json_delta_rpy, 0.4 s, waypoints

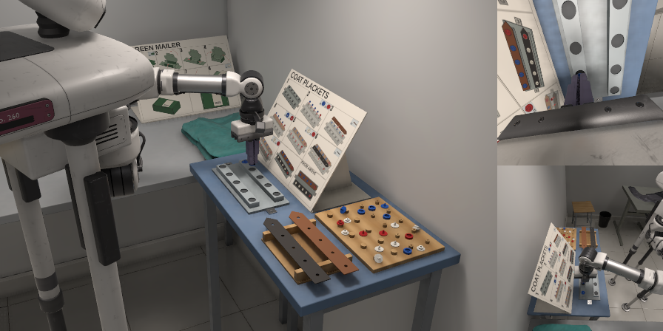R 721 54 57, 0 -1 -100, -95 30 0, 3. Camera -254 -898 741, 63 63 -46, 70 -71 -1

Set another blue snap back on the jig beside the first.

{"arm": {"position": {"x": 0.5, "y": -0.1, "z": -5.3}, "rotation": {"roll": 0.1, "pitch": -0.1, "yaw": 0.0}, "grip": 0.00}}
